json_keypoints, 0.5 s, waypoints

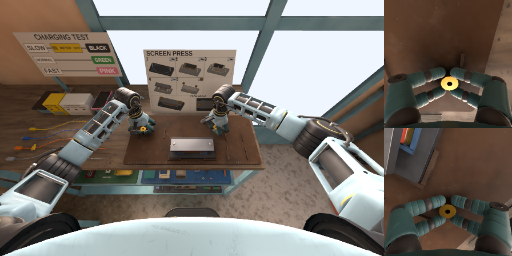R 513 -117 5, 0 0 -100, 87 50 0, 7, tips 19 -11 109, 19 12 109, -19 12 109, -19 -12 109. L 503 236 4, 0 0 -100, 0 100 0, 7, tips 19 11 109, 19 -12 109, -19 -11 109, -19 12 109. Base. Head 0 56. Camera 126 1 594, 56 0 -83, 0 -100 0
{"right": {"points": [513.5, -117.2, 125.0, 501.4, -123.6, 5.0, 524.9, -110.1, 5.0], "thumb": [18.5, -11.1, 108.9], "index": [18.6, 12.2, 108.8], "middle": [-18.6, 11.7, 109.1], "ring": [-18.6, -11.6, 109.0]}, "left": {"points": [502.9, 236.0, 123.6, 503.0, 248.8, 3.6, 503.1, 222.2, 3.7], "thumb": [18.6, 11.1, 108.7], "index": [18.6, -11.7, 109.2], "middle": [-18.6, -11.5, 109.1], "ring": [-18.6, 11.9, 109.0]}, "base": [0.0, 0.0, 0.000], "head": [0.000, 0.977]}

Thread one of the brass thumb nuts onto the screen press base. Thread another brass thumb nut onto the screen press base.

{"right": {"points": [513.1, -116.9, 122.8, 504.4, -121.5, 2.8, 521.8, -111.5, 2.8], "thumb": [18.5, -4.6, 109.0], "index": [18.6, 5.2, 107.5], "middle": [-18.6, 9.4, 107.7], "ring": [-18.6, -6.2, 107.7]}, "left": {"points": [502.6, 236.4, 120.9, 503.0, 245.9, 0.8, 503.0, 225.9, 0.9], "thumb": [18.6, 4.8, 107.8], "index": [18.6, -3.8, 106.9], "middle": [-18.6, -4.1, 106.8], "ring": [-18.6, 4.6, 106.7]}, "base": [-0.1, 0.0, 0.000], "head": [0.001, 0.977]}
